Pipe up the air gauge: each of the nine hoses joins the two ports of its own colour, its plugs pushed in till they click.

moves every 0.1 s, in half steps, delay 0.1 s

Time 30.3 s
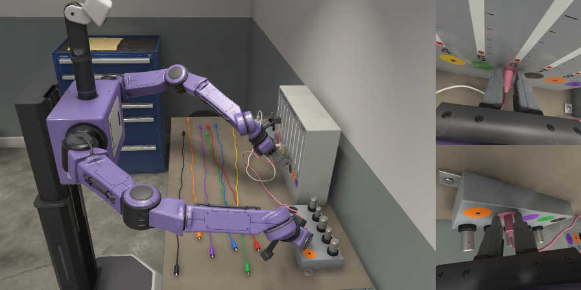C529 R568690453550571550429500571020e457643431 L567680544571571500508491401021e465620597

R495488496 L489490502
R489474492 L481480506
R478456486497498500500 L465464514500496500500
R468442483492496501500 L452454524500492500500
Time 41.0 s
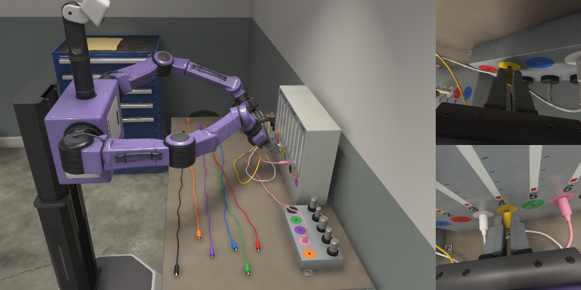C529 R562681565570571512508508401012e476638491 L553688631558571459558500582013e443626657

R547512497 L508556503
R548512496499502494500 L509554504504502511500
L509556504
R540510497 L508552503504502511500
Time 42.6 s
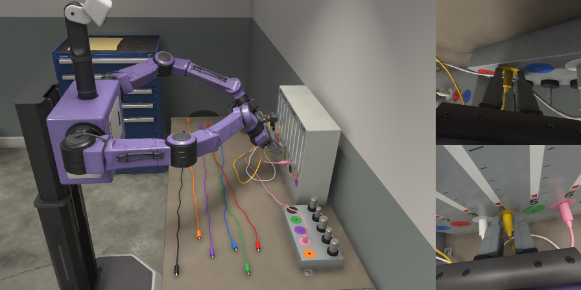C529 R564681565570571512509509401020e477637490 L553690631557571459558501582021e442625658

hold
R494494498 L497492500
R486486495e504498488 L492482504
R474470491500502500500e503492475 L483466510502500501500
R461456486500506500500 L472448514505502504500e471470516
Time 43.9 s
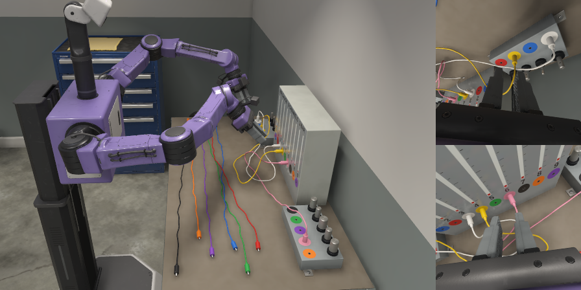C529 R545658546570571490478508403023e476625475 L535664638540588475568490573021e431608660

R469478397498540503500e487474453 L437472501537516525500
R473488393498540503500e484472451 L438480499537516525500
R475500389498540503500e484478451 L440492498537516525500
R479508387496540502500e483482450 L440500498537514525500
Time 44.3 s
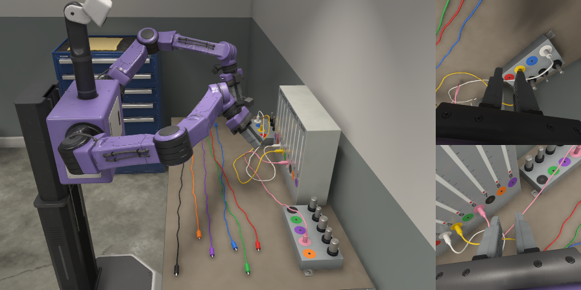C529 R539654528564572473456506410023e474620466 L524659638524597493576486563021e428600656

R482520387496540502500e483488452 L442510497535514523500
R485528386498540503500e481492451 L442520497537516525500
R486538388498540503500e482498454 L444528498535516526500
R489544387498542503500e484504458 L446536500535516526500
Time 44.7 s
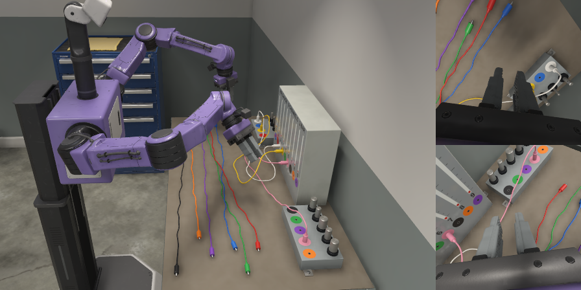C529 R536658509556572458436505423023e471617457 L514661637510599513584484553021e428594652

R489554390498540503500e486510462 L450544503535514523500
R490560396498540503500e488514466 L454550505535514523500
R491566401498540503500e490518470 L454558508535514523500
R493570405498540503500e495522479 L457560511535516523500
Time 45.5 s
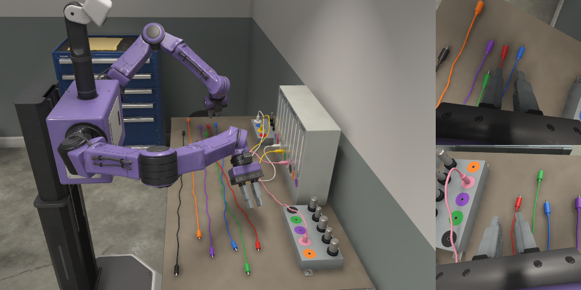C529 R534680474527571435407501462023e467623446 L498681641489584553595493530021e437591641

R496562455499532502500 L481562529529512519500
R497546470499526502500 L488546523522510517500
R499528482499518502500 L492528517514508511500
R499514492
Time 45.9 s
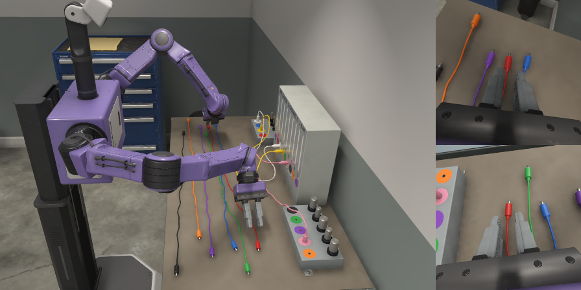C529 R533691466513571431402500481023e468627447 L495691646484572567597500523021e445595635

R498504496500502500500
hold
L500500500
L500500500
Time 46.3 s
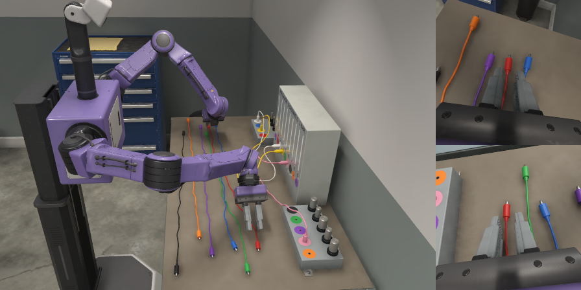C529 R533692465512571430401500483023e469628448 L495692646485571569598500521021e447596634

R504506491500506500500 L498508513500498500500
R510516473500516500500 L492518534e497514520
R514526461500524500500 L491530546500496500500e499520529
R513532462498524499500 L491534543e501522526
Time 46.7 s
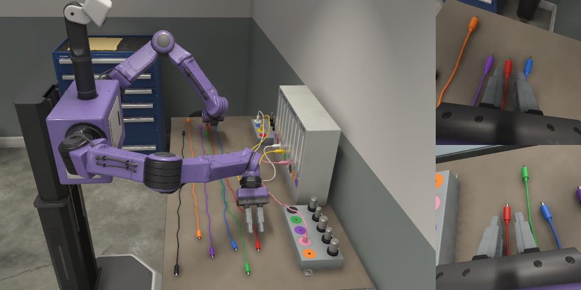C529 R534694462508571430401500489023e469629448 L494694649484571569598500522021e447597635

R508532476498518499500 L494532528501498498500e505520514
R502530487 L495528516e507518508
R500520493501504498500 L497520508
R500510497
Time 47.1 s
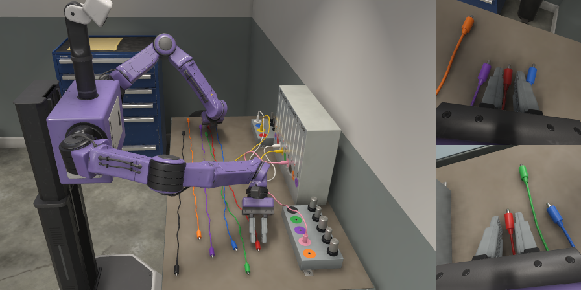C529 R535699458501570429400500499023e471632451 L493699655483571569597500524021e447601639

L500504500
hold
hold
R500500500500500500477 L500502500500500500480
hold
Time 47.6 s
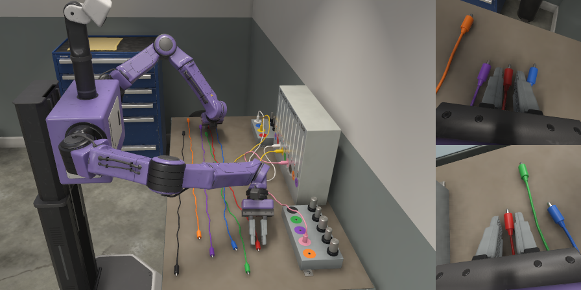C529 R535700458501571429400501499023e471633451 L493700655484570569597500523021e448601639

hold
hold
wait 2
R501486508500498500500 L504488495497498498500
R502470517503494500500 L507472490494496495500
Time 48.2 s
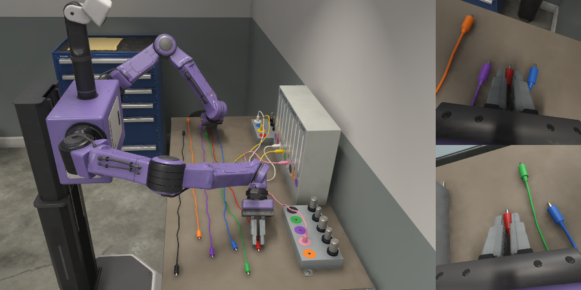C529 R535700457501571429400501499012e471633450 L493700655483570569597500524013e448601639

R504450535505484496500e493474490 L513456482487494490500
R505438551508476493500e491474486 L515450476481490486500
R506432576510468490500e491474488 L523452469474488481500
R509432596511462488500 L531456468469484477500
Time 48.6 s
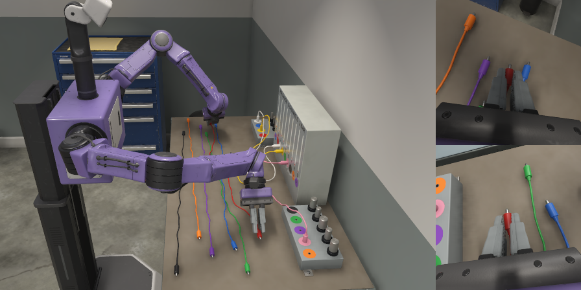C529 R536691464510573432401503489012e470629449 L495693651485577562596496528013e444598641

R511438613514458488500 L538462466466484475500
R511444623514458488500e504480515 L543464465466484475500
R511452630514458488500e509488524 L547468463465484474500
R511458633514458488500e513494532 L551470461465484474500
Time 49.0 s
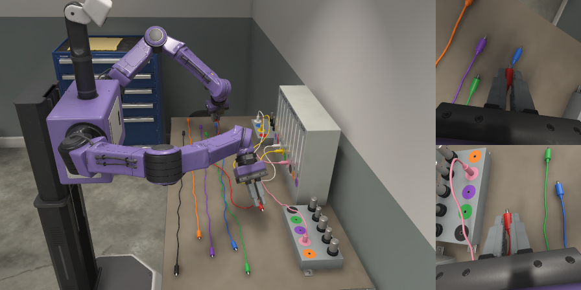C529 R538680484531576443407512465012e469624450 L502686645493589544591488539013e438595645

R512464636514458488500e514496535 L556474462465482474500
R510468637514458488500e516500542 L560476460466484475500
R511474640514456488500e516506542 L563480459466484475500
R511478640514456488500e517508548 L563482459465484474500
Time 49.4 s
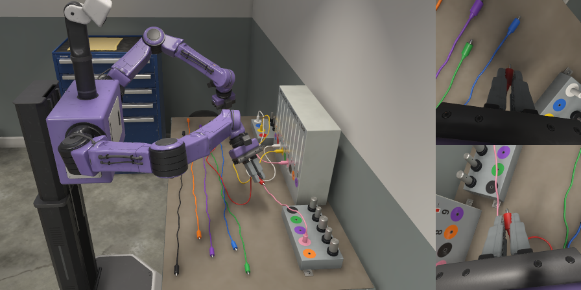C529 R540674508549577460420523444012e472623456 L512681638504597524584484551013e436597649

R512482641514456488500e516510549 L564486460465482474500
R514484642514458485500e515514554 L566486462465482474500
R514492645515456486500e516522556 L566490462465484474500
R516496644515456486500e512524554 L566492464466484472500
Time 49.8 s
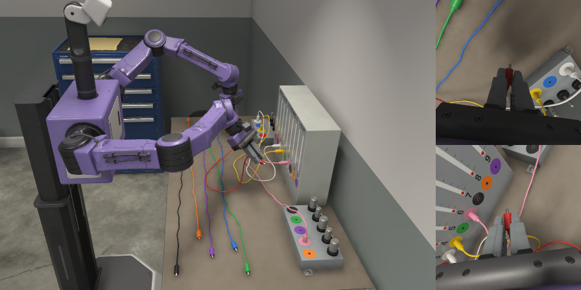C529 R542671534563575481439533428012e475625465 L524678631518598504576484563013e436600651

R518502643514456488500e510522560 L566496464466484472500
R521506640514458488500e508524563 L567498467466484472500
R526512636515458486500e506534562 L564502470465484474500
R528520630515456486500e502536554 L563506475465484474500
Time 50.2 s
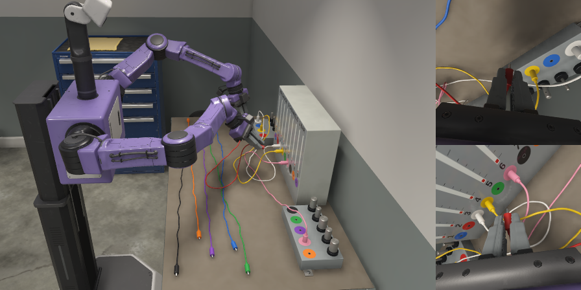C529 R545671559570571505462543418012e477629477 L536677625534593486566486573013e438605653

R531528615515456486500e501542546 L562510476465482474500
R535532598514456485500 L561514478466482475500
R536532572514460488500 L558518483468484476500
R536534552514462488500 L554522488471486476500
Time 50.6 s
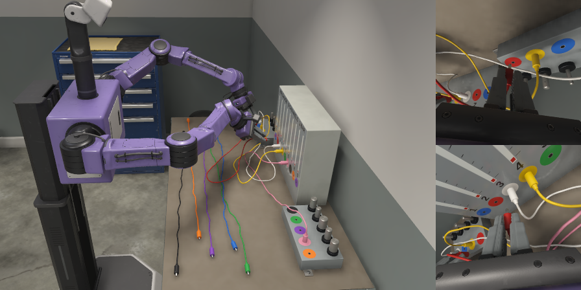C529 R551675580571564530488552415012e477635486 L547679621550582472556494582013e440611654

R531528528512470491500 L543522492475488479500
R525522513508478493500 L530520497484492485500
R516514502504490495500 L514512498490496493500
hold
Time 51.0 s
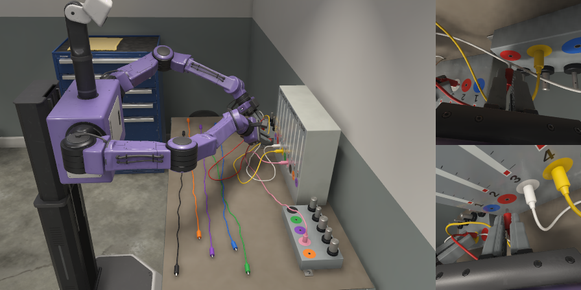C529 R556680585567558546506557418012e477640488 L554683620560572465551499586013e442618655

L500502500
R498500499500500500500
hold
hold
L492502501
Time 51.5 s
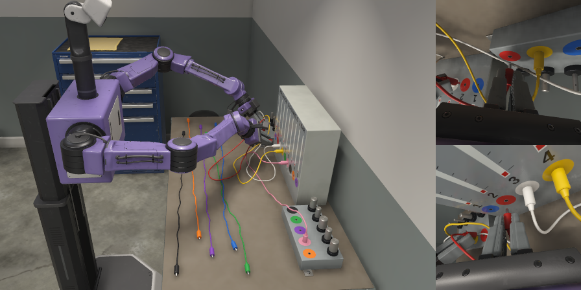C529 R556681585567558546507557418012e477640488 L555683620561571465550500586013e442619656

L485504504
R500498500 L481510509
L486514509
L496514509
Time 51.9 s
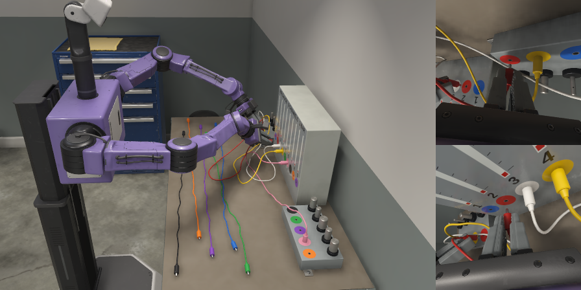C529 R556680585567558546507557418012e477640488 L552684621561571465550500587013e441619657

L506510505
L516504502
L523500499
L525500496
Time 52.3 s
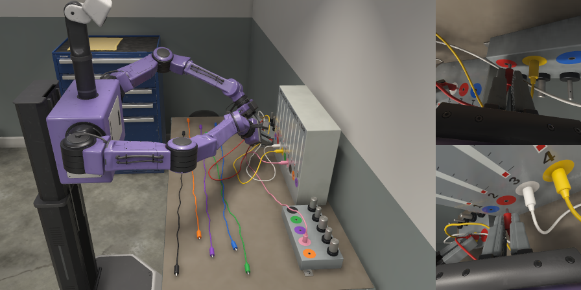C529 R556680585567558546507557418012e477640488 L554686622561571465550500586013e441621657

L526498492
L510500490
L494500488
L484498491e487498510
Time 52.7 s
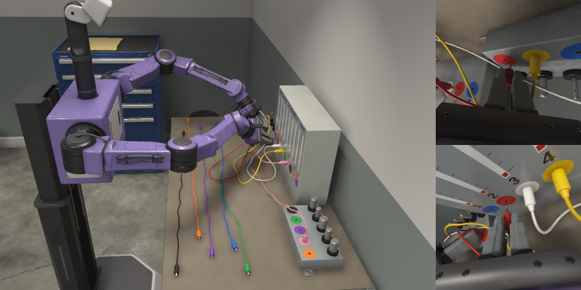C529 R556680585567558546507557418012e477640488 L557686620561571465550500586013e445622654

L484498495e487498510
L490500497
hold
hold
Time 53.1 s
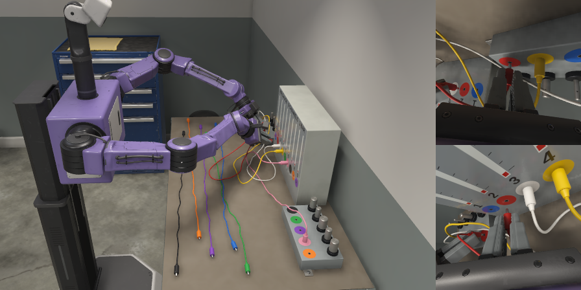C529 R556680585567558546507557418012e477640488 L554686619561571465550500586013e443621656

hold
hold
R507502500
R516502499
R520502500 L498502499
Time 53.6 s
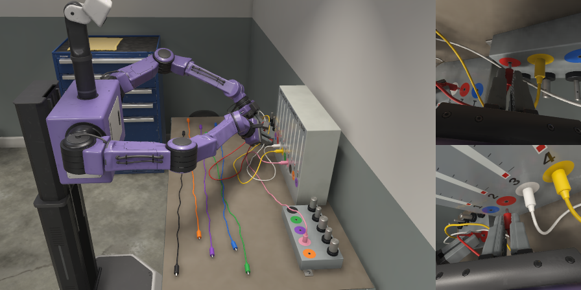C529 R557681585567558546507557418012e477640488 L554686619561571465550500586013e443621656

R520502500 L500506500
R522502501 L500514500
R524504501e497510520 L502522501500502503500
R528506499e496512522 L503528502
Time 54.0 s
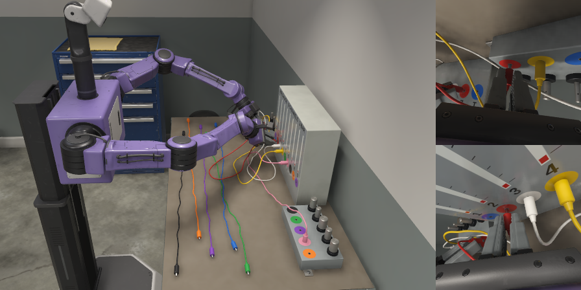C529 R560681586567558546507557418012e476641491 L554687619561571464550500586013e443622656

R532508497498502499500 L506536502502500507500
R537508497 L508542503
R542510497500506497500 L508548503503500510500
R548512499 L509556504503502510500
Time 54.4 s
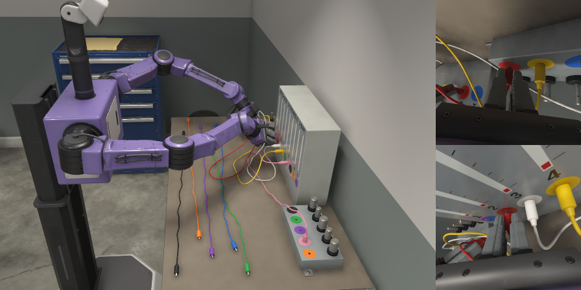C529 R561681586566559547507557418012e476642494 L554688619562570464550500587013e444623655

R551514498499506494500 L509562504504502511500
R547514497
R542512497 L509550504
R521508498501504498500 L503528502502500507500
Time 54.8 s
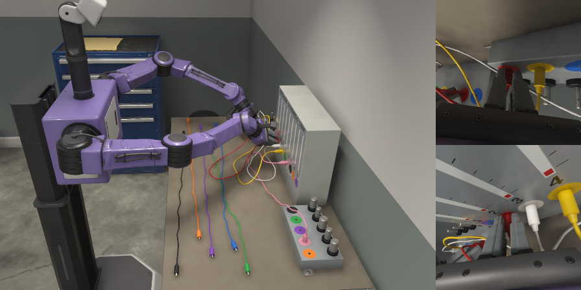C529 R563681586567558546507557418013e475642497 L554689619562570464550500586013e445625654

R503502500502500501500 L500508500500500503500
R498502499 L500502500
L500502500
hold
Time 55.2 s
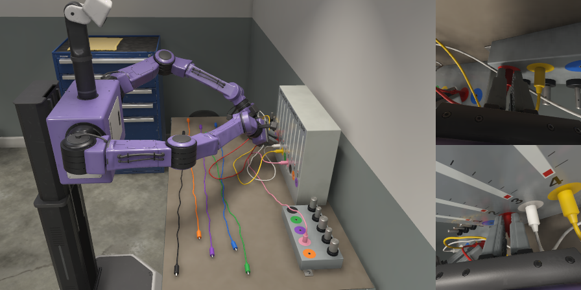C529 R563681586567558547507558419012e476641493 L554689619561571464551500586013e443623656

L500502500500500500500
hold
hold
R498500499500500500510 L500502500500500500510
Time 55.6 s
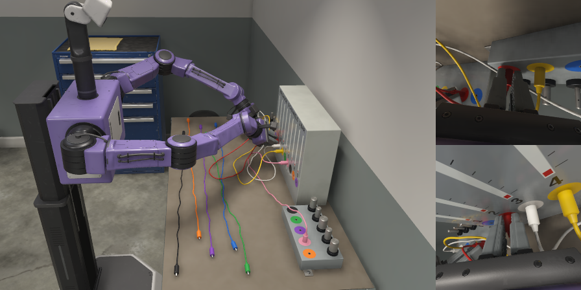C529 R563681586567558547507558419012e476641493 L554689619561570464551500586013e443623656

R498500499500500500508 L500502500500500500508
R498500499
hold
L500498500
hold
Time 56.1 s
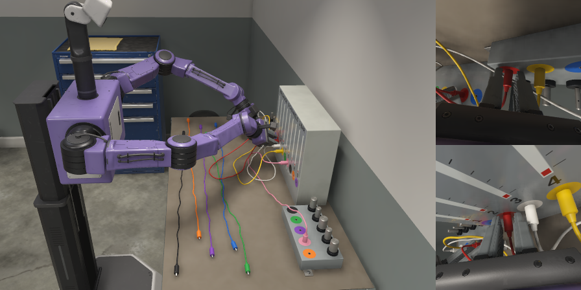C529 R563681586567558547507558419020e476641493 L554689620561570464551500586021e443623656

R497498498 L500496500
R492490494e502502487 L493488502
R485478486499502502500 L486476505502500501500
R473466473499504502500 L476456512504502501500
R463458460496508502500 L468440516508504503500
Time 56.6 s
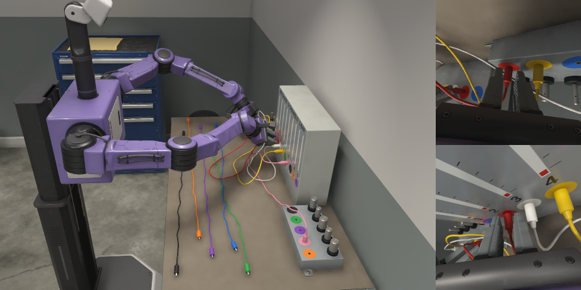C529 R561679584567558546506557418020e476641491 L553687620561571464551500586021e442622656

R454456441493514502500 L456426522516508509500
R451458429491520506500e500466433 L449418522522512514500e462454511
R450464413488528509500e497468433 L442420524529516519500e466452505
R450472406487532510500e494468438 L439426525533518522500
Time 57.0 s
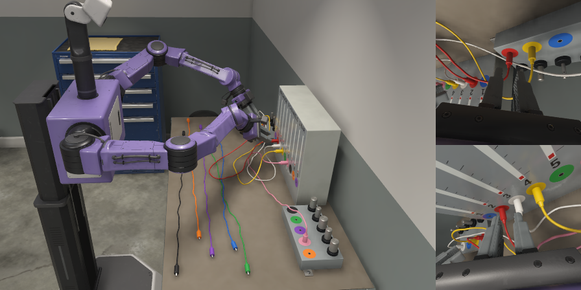C529 R553671574569561538498554416020e477635480 L545674624555577468555494583021e436614659

R451480399486534509500e491464441 L441436523535520523500
R451486391484534511500e488466442 L442446522538520523500
R451492384484536511500e486468442 L442458522537520525500
R451498379484536511500e482472440 L443466520538520523500
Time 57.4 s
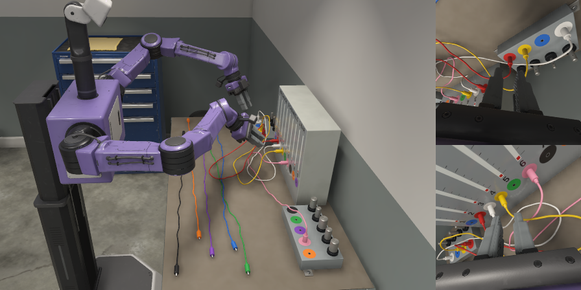C529 R544667556571567518478547414020e476629468 L535663628541589480566486574021e431606658

R451502374484536511500e480470443 L443476520537520525500
R452506373484536511500e477474441 L446486520538520523500
R454512371483536512500e474476441 L446496520537520525500
R452516370483536512500e473480445 L449506519538520523500
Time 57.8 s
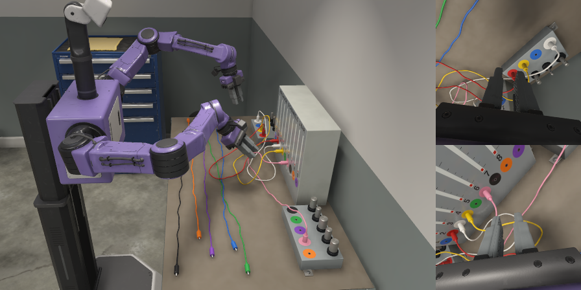C529 R536668534569572497457538418020e472624457 L525659632527596497576480562021e429600656

R455518369484536511500e470482443 L450516520538520523500
R454520371484538511500e469486445 L453526520538520523500
R457524373484538511500e470490450 L455534521537520525500
R460528376483538512500e470494453 L456540522537518525500
